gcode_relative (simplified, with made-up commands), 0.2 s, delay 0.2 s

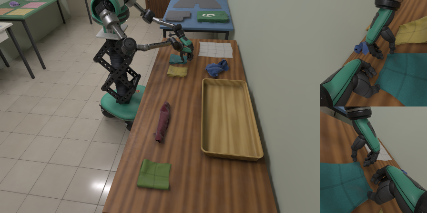R 587 -116 813, 9 6 -99, 78 62 11, 27, tips 15 26 124, 21 68 125, 4 68 125, -13 68 122, -27 71 109. L 587 -14 809, 8 -7 -99, -78 61 -11, 27, tips 15 -26 124, 21 -68 125, 4 -68 125, -13 -68 122, -28 -71 109. Base. Camera 627 -1676 1680, -13 74 -66, 99 14 -3

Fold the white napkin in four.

T1 G91 G1 X-2.0 Y-5.4 Z13.6 A0.6 B-0.7 C-1.1 S31.5
T1 M100 (thumb) -0.1 -1.4 0.0
T1 M100 (index) 0.0 1.3 0.0
T1 M100 (middle) 0.0 1.0 0.0
T1 M100 (ring) 0.0 1.0 0.0
T1 M100 (little) 0.0 1.0 0.0
T2 G91 G1 X-1.2 Y5.9 Z13.5 A-0.5 B-0.6 C1.2 S31.4
T2 M100 (middle) 0.0 -1.3 0.0
